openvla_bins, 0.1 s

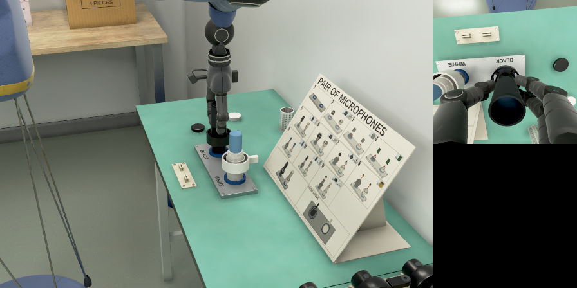R 8 -60 1495, 0 88 48, -15 -48 87, 36, tips 0 -30 177, 15 29 178, -15 29 178. Base. Camera 1576, 0 -88 -48

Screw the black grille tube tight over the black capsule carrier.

128 128 128 127 160 145 55 128 128 128 128 128 128 128 128 128 128 128 128
